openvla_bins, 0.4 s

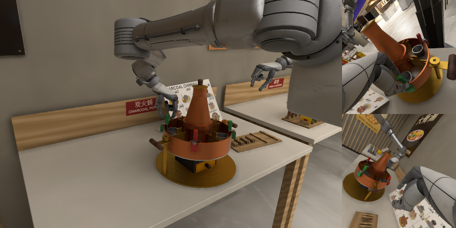R 422 -137 1179, -44 87 23, -88 -37 -30, 22, tips 14 24 134, 17 77 136, 7 47 80, -11 44 71. L -17 11 1045, -3 94 34, -99 -6 8, 15, tips 15 -29 134, 16 -72 136, 7 -47 80, -11 -44 71. Base. Camera 577, 3 -94 -34

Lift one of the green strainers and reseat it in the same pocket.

128 128 128 128 128 128 53 128 128 128 128 128 128 128 128 128 128 128 128 128 129 128 128 128 128 15 128 124 128 129 134 128 128 128 128 128 128 128 128 128 128
